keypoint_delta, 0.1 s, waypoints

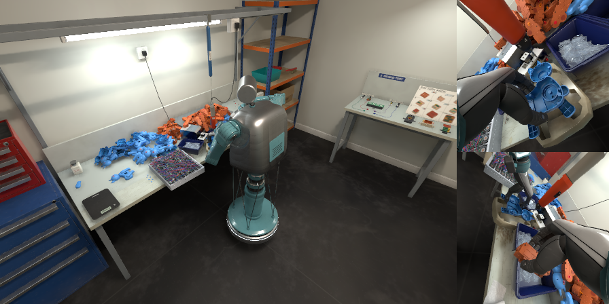R 47 943 1722, -3 100 4, -98 -2 -21, 31, tips 15 21 124, 20 66 125, 4 67 126. L -131 1026 1551, 0 100 0, 81 0 -59, 57, tips 15 -11 124, 21 -82 125, 4 -82 125. Base. Camera 1110, 0 59 81, 100 1 0

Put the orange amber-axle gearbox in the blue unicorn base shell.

R500500499486500498514500504t501518496i500490497m500494498 L500520501488500509512500492t501483498i500510499m500507499 B500500500
